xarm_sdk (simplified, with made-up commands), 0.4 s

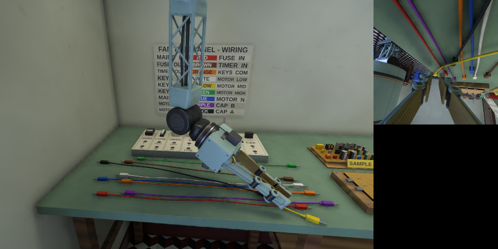R 147 -450 45, -79 37 -49, -42 -91 0, 20. Base. Camera 361 2 416, 8 -93 -36, -100 -8 1
arm.set_servo_cartesian([147.4, -449.7, 45.3, -179.5, 60.5, -24.2])
arm.set_gripper_position(96)
base.move(0.0, 0.0, 0.0)

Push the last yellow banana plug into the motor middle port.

arm.set_servo_cartesian([132.1, -442.2, 45.5, -179.5, 60.0, -24.3])
base.move(-0.1, 0.0, 0.0)
